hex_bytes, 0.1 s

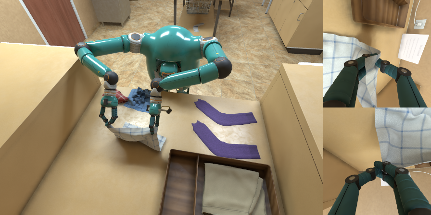R -315 710 497, -14 71 -69, 98 0 -21, 0, tips 0 1 141, 12 1 144, -12 0 144. L -79 716 440, -15 70 -70, -15 -71 -68, 0, tips 0 2 141, 12 -4 144, -12 -5 145. Base. Camera 878, -4 77 64, 100 5 0

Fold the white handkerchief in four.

80C80681983581681CFFF8008008008008008008008008007EB83F8658007D7828FFF800800800800800800800800800800800800
